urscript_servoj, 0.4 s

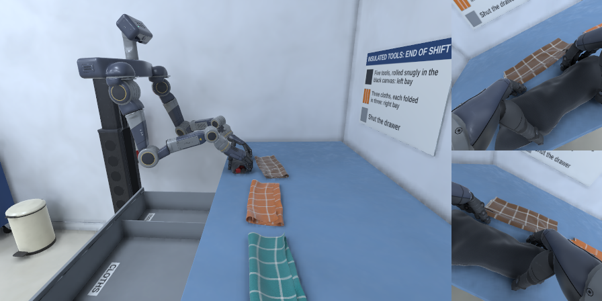R joints 0 18 -12 85 8 -60 17, 561 -80 837, 5 26 -96, 100 0 5, 90, tips 15 -5 125, 21 100 126, 4 99 125, -13 99 122, -28 98 106. L joints 27 26 -56 86 12 -60 36, 553 62 838, 4 -25 -97, -100 0 -4, 96, tips 15 12 123, 21 -105 125, 4 -106 125, -13 -107 122, -28 -103 103. Torso joints 612. Base. Camera 631 -1213 1282, -12 95 -30, 99 11 -4
servoj([-0.0041, 0.3143, -0.2169, 1.4876, 0.1362, -1.0532, 0.2941]) # right
rq_move(16) # right
set_thumb([0.015, -0.005, 0.125]) # right
set_index([0.021, 0.100, 0.126]) # right
set_middle([0.004, 0.099, 0.125]) # right
set_ring([-0.013, 0.099, 0.122]) # right
set_little([-0.028, 0.098, 0.106]) # right
servoj([0.4753, 0.4489, -0.9708, 1.5004, 0.2157, -1.0392, 0.6249]) # left
rq_move(0) # left
set_thumb([0.015, 0.012, 0.123]) # left
set_index([0.021, -0.105, 0.125]) # left
set_middle([0.004, -0.106, 0.125]) # left
set_ring([-0.013, -0.107, 0.122]) # left
set_little([-0.028, -0.103, 0.103]) # left
set_torso([0.612])
set_base([0.000, 0.000, 0.0000])

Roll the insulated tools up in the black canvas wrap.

servoj([-0.0039, 0.3134, -0.2170, 1.4887, 0.1351, -1.0525, 0.2941]) # right
rq_move(36) # right
set_thumb([0.015, 0.001, 0.125]) # right
set_index([0.021, 0.097, 0.126]) # right
set_middle([0.004, 0.097, 0.125]) # right
set_ring([-0.013, 0.094, 0.122]) # right
set_little([-0.028, 0.096, 0.107]) # right
rq_move(14) # left
set_thumb([0.015, 0.003, 0.125]) # left
set_index([0.021, -0.101, 0.126]) # left
set_middle([0.004, -0.104, 0.125]) # left
set_ring([-0.013, -0.100, 0.122]) # left
set_little([-0.028, -0.100, 0.105]) # left
set_base([0.000, 0.000, -0.0001])
